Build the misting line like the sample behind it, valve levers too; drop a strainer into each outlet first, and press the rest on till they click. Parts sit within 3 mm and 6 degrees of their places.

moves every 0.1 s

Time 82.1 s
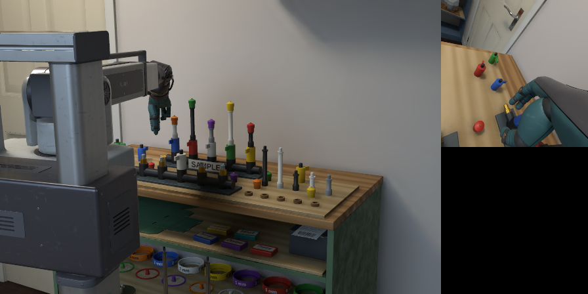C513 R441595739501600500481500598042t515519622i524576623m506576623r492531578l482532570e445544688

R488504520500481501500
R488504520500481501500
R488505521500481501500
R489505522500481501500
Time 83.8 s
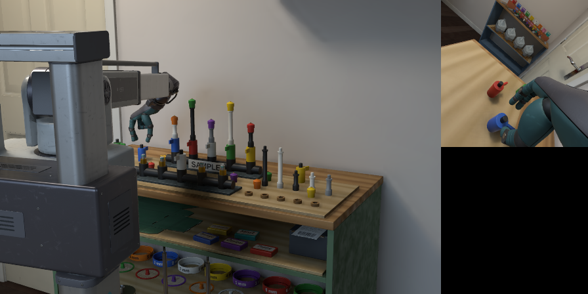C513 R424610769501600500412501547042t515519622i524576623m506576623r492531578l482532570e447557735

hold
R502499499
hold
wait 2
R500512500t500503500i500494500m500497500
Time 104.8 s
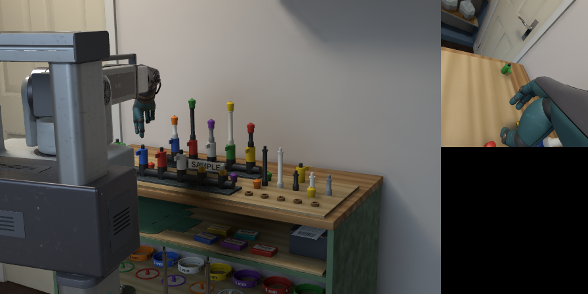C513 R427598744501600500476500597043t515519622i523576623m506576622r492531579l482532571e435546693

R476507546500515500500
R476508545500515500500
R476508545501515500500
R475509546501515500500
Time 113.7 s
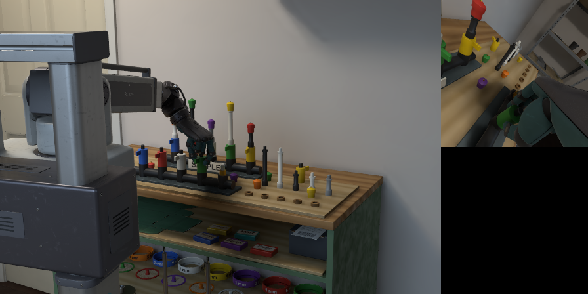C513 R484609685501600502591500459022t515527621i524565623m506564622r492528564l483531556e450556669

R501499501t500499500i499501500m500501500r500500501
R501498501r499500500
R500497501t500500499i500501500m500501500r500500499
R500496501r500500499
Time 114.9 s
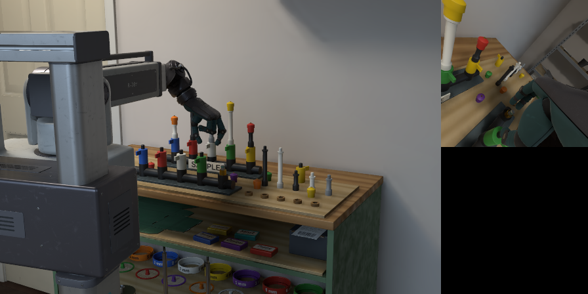C513 R491593687500600501598500479043t515518621i524577623m506576623r492531577l482532569e454543665

R522496503500481500500l500501502
R521497503500481500500
R521497503501481500500
R522497503501481500500l500500501
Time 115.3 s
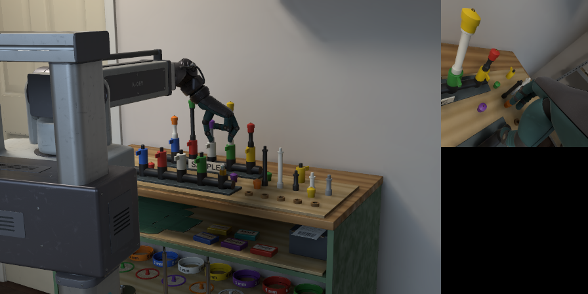C513 R500591688500600501600500508043t515518621i524576623m506576623r492531578l482533570e461541660

R522498503500481500500
R521498503500481499500
R521499503501481499500
R521499503501481500500
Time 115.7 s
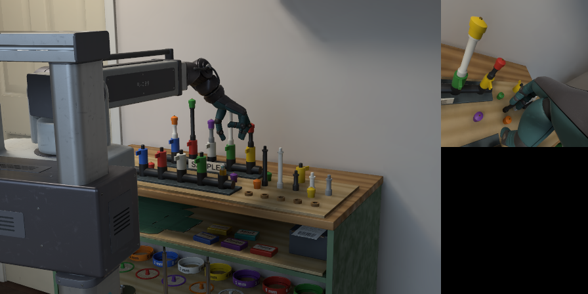C513 R509591689500600501593500536043t515518621i524576623m506576623r492531578l482532571e470540655

R521499503500482500500
R522499503500482500500
R521500504500481500500
R521500504500481500500
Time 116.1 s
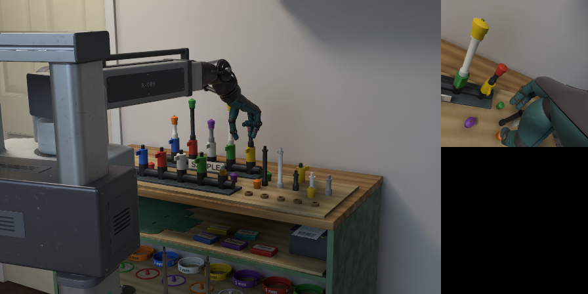C513 R518590691500600500580500561043t515518621i524576623m506576623r492531578l482532571e482540652

R521500503501481500500
R521501503501481500500
R521502503500481499500
R521502503500481499500
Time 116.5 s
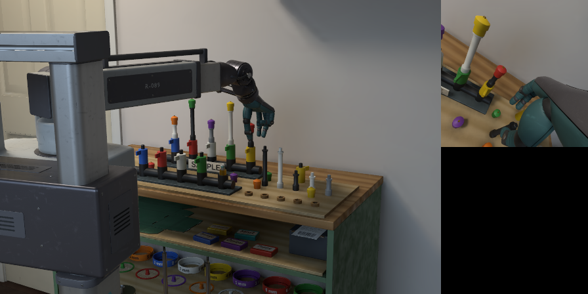C513 R527591692500600500559500580043t515518621i524576623m506576623r492531578l482532571e495540650

R521501503500481500500
R521502503500481500500
R521503503500481500500
R521503503500481500500
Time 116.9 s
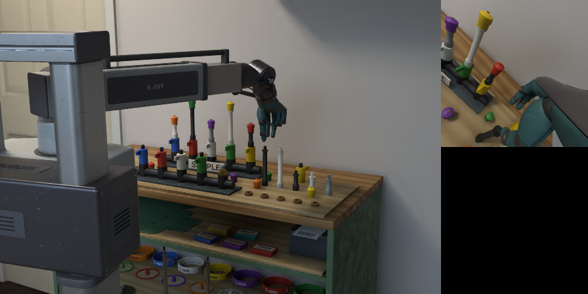C513 R536592693500600500534500594043t515518621i524576623m506576623r492531578l482532571e510541649

R521503504500481500500
R521504504500481500500
R521505503500481500500
R521506503501481500500
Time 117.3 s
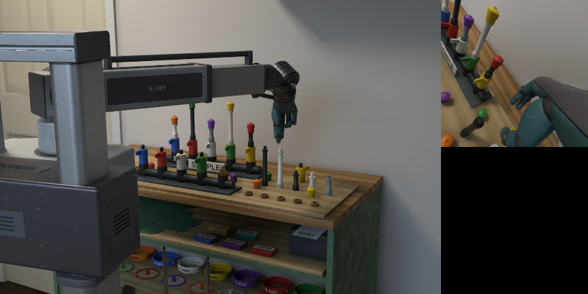C513 R545593695500600500506500600043t515518621i524576623m506576623r492531578l482532571e526542651

R521507503501481500500
R521508503500482500500
R521510503500482500500
R521513503500481500500
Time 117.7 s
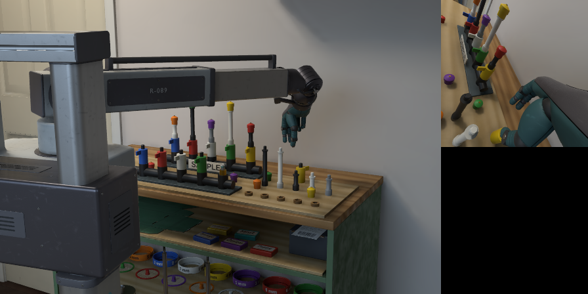C513 R554597696500600500478500598043t515518621i524576623m506576623r492531578l482532571e542546654

R520518503500481499500
R519522504500482499500
R515526503500487500500
R509526501500492500500
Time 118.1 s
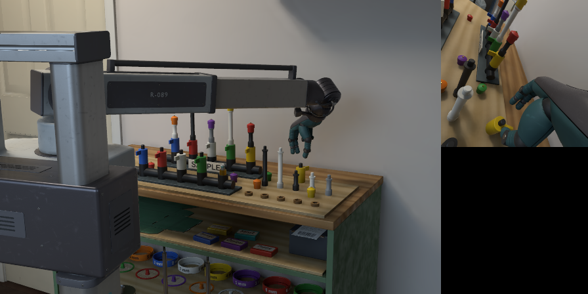C513 R561608697500600501456500590043t515518621i524576623m506576623r492531578l482532571e556554659

R503516500
R500506500
R500500501
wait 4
R499500501
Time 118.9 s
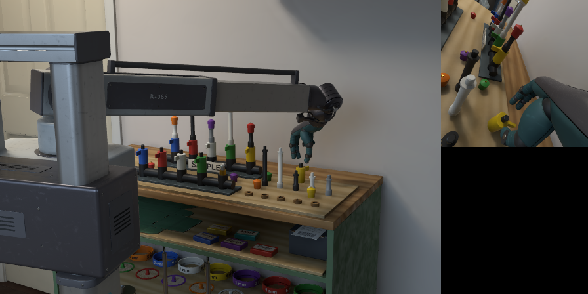C513 R562610697501600501455500589043t515518621i524576623m506576623r492531578l482532571e557557660

hold
R499500500
hold
hold
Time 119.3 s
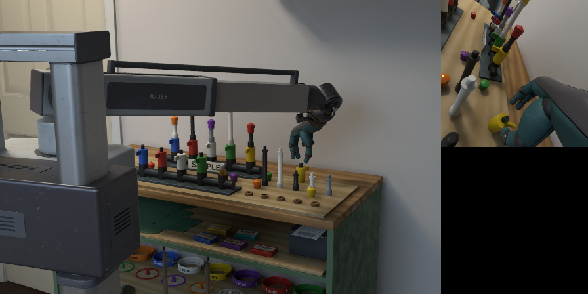C513 R561610697501600501455500589043t515518621i524576623m506576623r492531578l482532571e557557660

R500512501499500500500t500503500i500497500m500497500
R500523500t500504500i500496500m500495500
R500525500i500496500
R500520500t500503500i500496500m500495500
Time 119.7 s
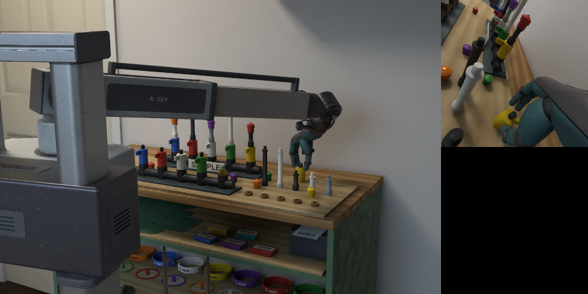C513 R561618697501600500455501589036t515521621i524573623m506572623r492531578l482532571e557564660

R500511500t500503500i500497500m500496500
Ri500496500m500495500
Rt500503500i500497500m500495500
Rt500503500i500496500m500495500
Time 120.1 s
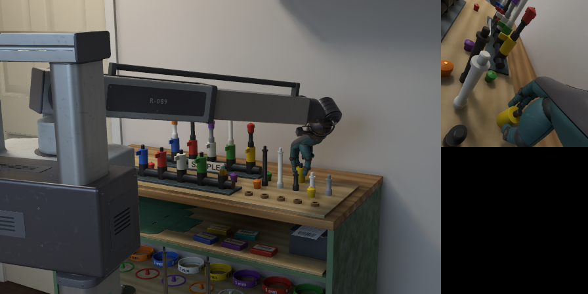C513 R561621697501600500455501589028t515524622i524568623m506567623r492531578l482532571e557566660

Rt500504500i500496500m500495500
Rt500499500m500501500
Ri500496500
Rt500502500i500501500m500498499
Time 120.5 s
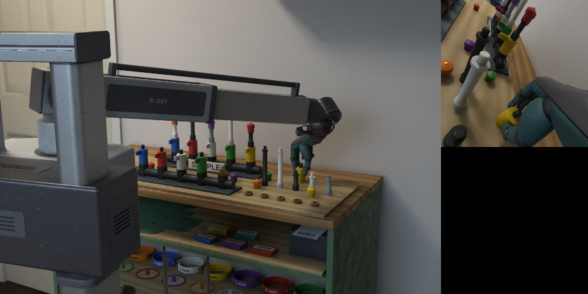C513 R561621697501600500455501589027t515524622i524565623m506566623r492531578l482532571e557566660

Rt501514497i499495499m500491498r500500498l501500498
Rt502522493i499491497m500487495r500499496l502499496
Rt502522493i499489497
Rt501522493i498488497m500487495r500499496l502499496
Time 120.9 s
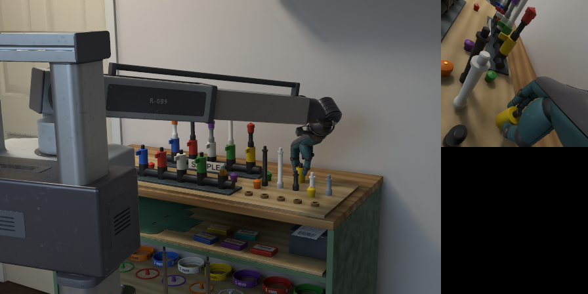C513 R561621697501600500455501589023t516527622i524564623m506564623r492530575l483532567e557566660

Rt501522492r500499496l501499496
Rt502523492m499487495r500499496l501499496
Rt502524491r500499496l501499496
R499496501m499486494r500499496l501500496
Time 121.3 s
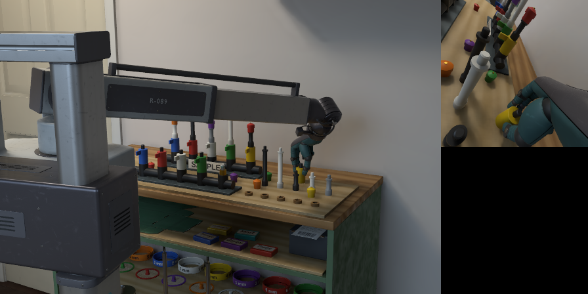C513 R561621697501600500455501589022t515527622i523564623m506564623r492529571l484530562e557566660

R499491501t502525491i499488497r500499496
R499483500i499487497r500499496l500500498
R498474500500502500500t502526490i498487496m499485494r500499496l500500498
R494464499499508500500r500500496
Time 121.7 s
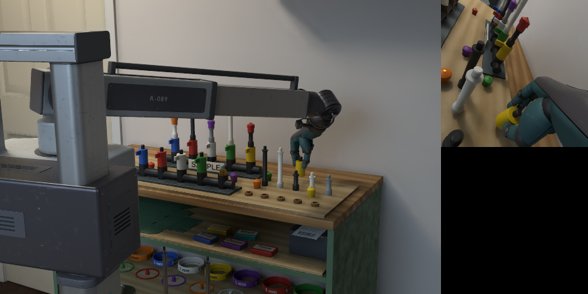C513 R561613697501600500456500590022t515527622i524564623m506564623r492528567l484530558e556560659

R489458497499513500500t503527489l500501499
R486462496500517500500t503529488i498486496m500484493
R485470496501518500500i498485496r500501498
R485477496500518500500r500501498
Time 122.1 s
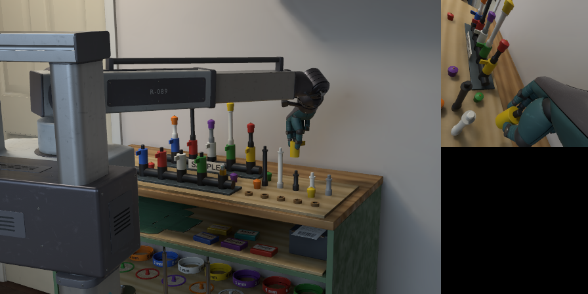C513 R556598695501600500478501598022t515527622i524564623m505564623r492528565l483531557e545546654

R486481496500519499500
R486485497500519499500
R485487497500518500500
R485489496500518500500
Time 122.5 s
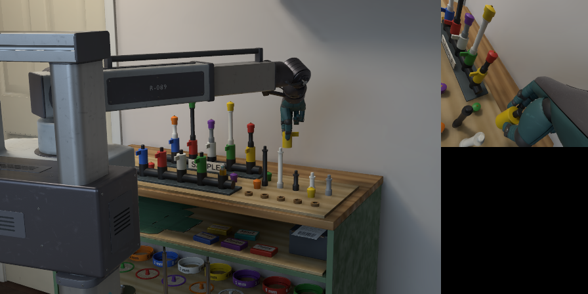C513 R549590693501600499506500600022t515527622i524564623m505563623r492529564l483531557e531540650

R485491496500519500500
R485492496500519500500
R486492496500518500500
R486493496499518500500
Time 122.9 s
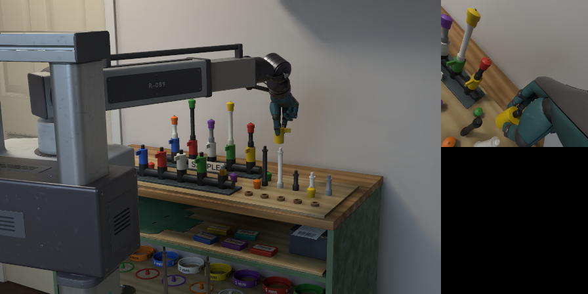C513 R543586691501600500534500594022t515527622i524564623m505563623r492529564l483531557e518537648

R485495497499518499500
R485496496500519499500
R485496496500519500500
R486496496500519500500
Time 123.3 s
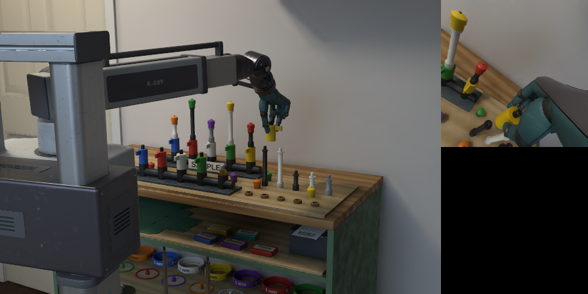C513 R537584688501600499558500581022t515527622i524564623m505563623r492529564l483531557e505535647

R486497497500518500500
R486498496499518500500
R486498496499519500500
R486498496500519500500
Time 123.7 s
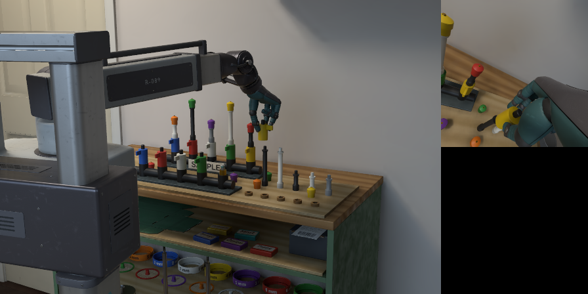C513 R531583686501600499579500562022t515527622i524564623m505563623r492529564l483531557e494534649

R486499497500519500500
R486501497499519500500
R486501496499519500500
R485501496500518500500
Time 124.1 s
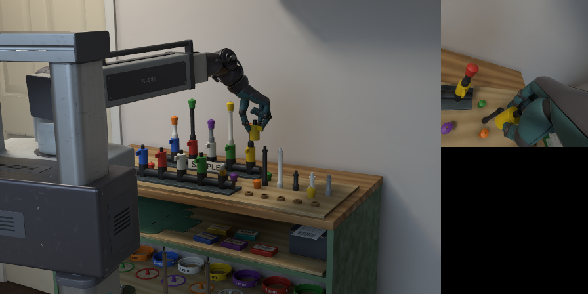C513 R524583684501600499593499537022t515527622i524564623m505563623r492529564l483531557e484534652

R485502496500518500500
R486503496500519500500
R487503497499519500500
R486503497499518500500
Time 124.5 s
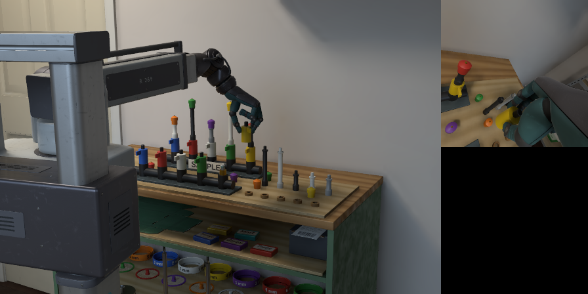C513 R518584682501600499599499510022t515527622i524564623m505563623r492529564l483531557e476535655

R486503496500518501500
R486504496500519501500
R486506496499519500500
R486507496499518500500
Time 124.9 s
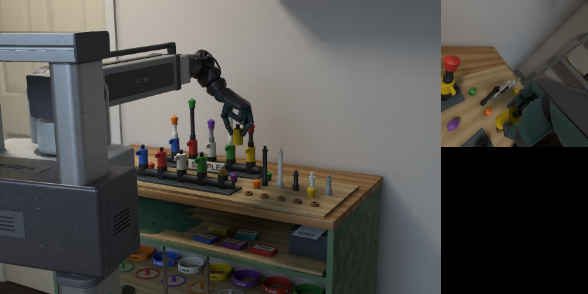C513 R511586680501600499598499482022t515527622i524564623m505563623r492529564l483531557e471536660

R486508496500518500500
R486509496500519501500
R487510496499519501500
R487513497499518500500
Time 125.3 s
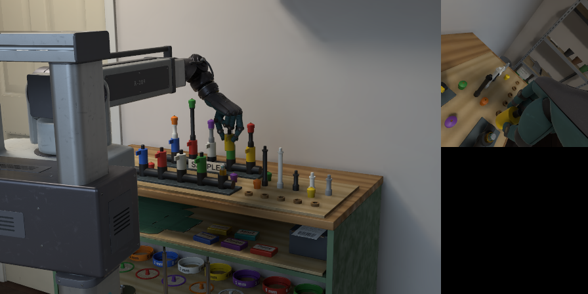C513 R505589678500600499590499456022t515527622i524564623m505563623r492529564l483531557e468539665

R487517497500518500500
R489521497500514501500
R493521498499509501500
R497514499499505501500
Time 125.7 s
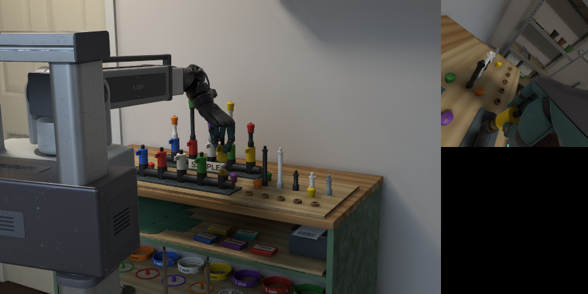C513 R500598676500600499578499438022t515527622i524564623m505563623r492529564l483531557e466546668

hold
hold
hold
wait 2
R502501501
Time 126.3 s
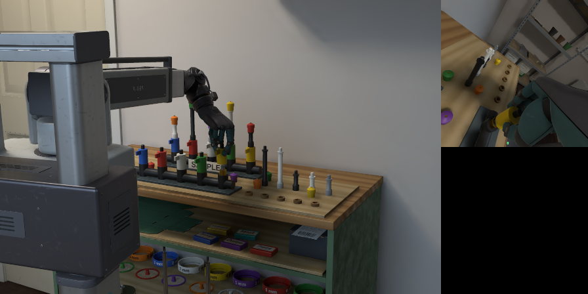C513 R500599676499600498577499436022t515527622i524564623m505563623r492529564l483531557e466547669

hold
hold
hold
R501501501500499499500t502528488m500483492r499500498
R502503502
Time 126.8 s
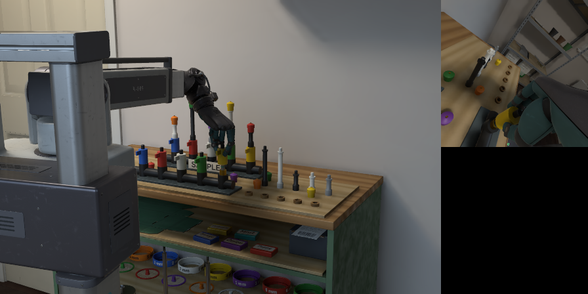C513 R501599676500600499578499437022t515527622i524564623m506564623r492529564l483531557e466548669

R501507501
R501511500
R501513500
R501514501
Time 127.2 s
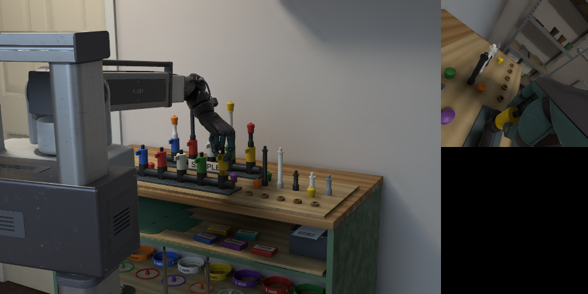C513 R501604676500600498578499437022t515527622i524564623m506563623r492529564l483531556e467551669

R501514501
R500513501
R500515501
R501516501
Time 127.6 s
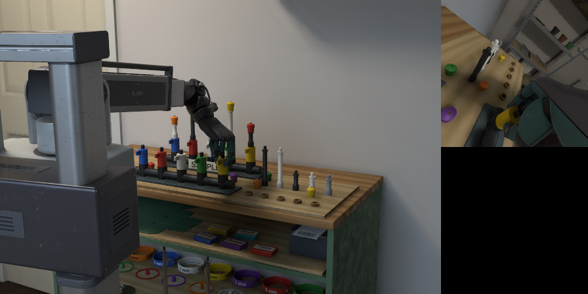C513 R501608676501600499578499437022t515527621i524563623m506563623r492529564l483531556e467554669

R501515501t504529488i498486496m499485493
hold
hold
hold
R501505501t502515496i499493498m500492497r500500499
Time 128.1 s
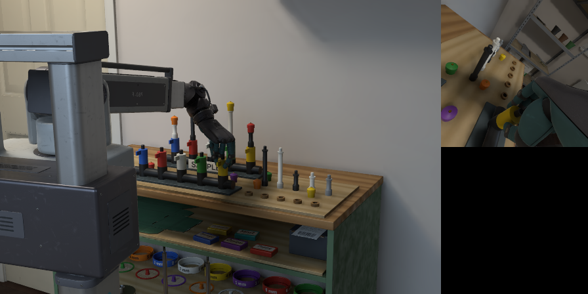C513 R501609676500600499578499437021t515527620i524563623m505563622r492529564l483531556e467556669

R501501501t500499500i499500500m501500500r500500501l499500500
R501499501500500500500i499500500m500500499r499500500l499500500
R501497500t500499500i500501500m500500499r500500499l501500500
R501497500m500500499r500500499l501500500
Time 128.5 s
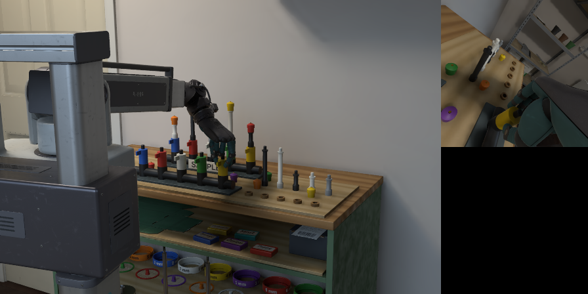C513 R501608676500600499578499437026t514524621i524565623m505565622r492529564l482531556e467555669

R501496501t500499500i500501500m500501500
R501493501t500496500i500505500m500505501r500500501l500500501
R500488501t501492500i500510500m500512500r500501507l500499505
R500477500t501494501m500510500r500501506l500500509
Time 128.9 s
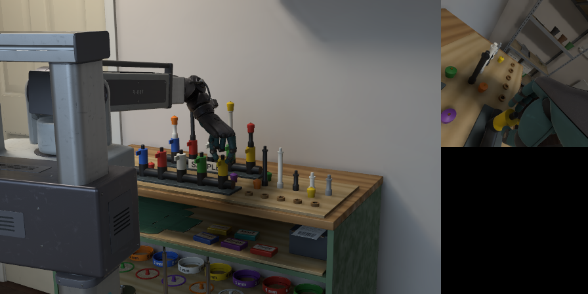C513 R501604676500600499578499437039t515519621i524572623m506573623r492529568l482530559e467552669

R501468500t500498501m501506500l500501510
R501476500r499502507l500502509
R501489501r499501507
R501497501t500501500r500501504
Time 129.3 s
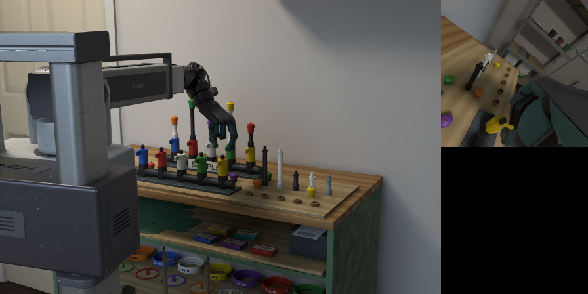C513 R501595676500600499578499437043t515518622i524575623m506577623r491531577l482532569e467544669

Rr500500502l500501502
hold
hold
B496499500
B486494500
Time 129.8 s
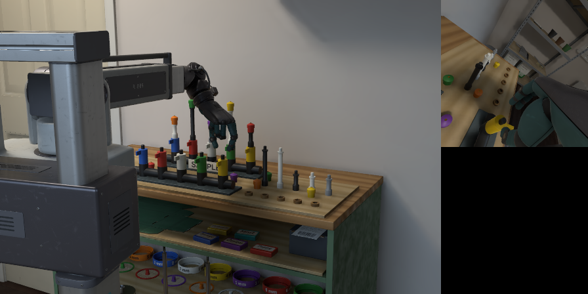C513 R501595676500600499578499437042t515519622i524575623m507577623r491531578l481533570e466544668

B472487500
B459482500
R501498496 B452479500
B451478500
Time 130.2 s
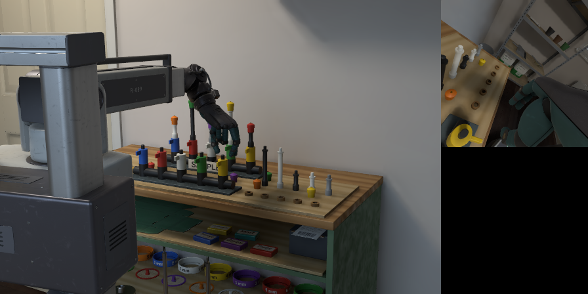C513 R503595655501600499578499437042t515519622i524575623m507577623r491531578l481533570e468544651

B455480500
B464484500
B477490500
hold
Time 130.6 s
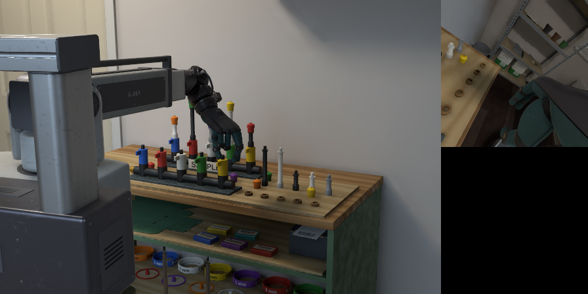C513 R504595640500600499578499437042t515519622i524575623m507577623r491531578l481533570e470544634

hold
hold
hold
hold
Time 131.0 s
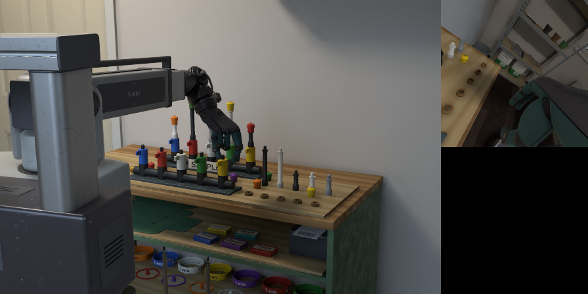C513 R504595641500600499578499437042t515519622i524575623m507577623r491531578l481533570e470544634

hold
hold
R512502504500496500500
R525503507500492500500t500504500i499496500m500496500
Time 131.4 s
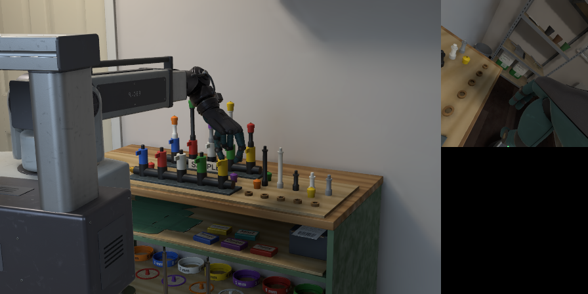C513 R507595642500600499580499440042t515519622i524575623m507577623r491531578l481533570e471544634

R537505511500488500500t500505500i499495500m500495500
R545506513500484500500
R550507514501483500500t500504500i500497500m500496500
R551507514501483499500m500498500
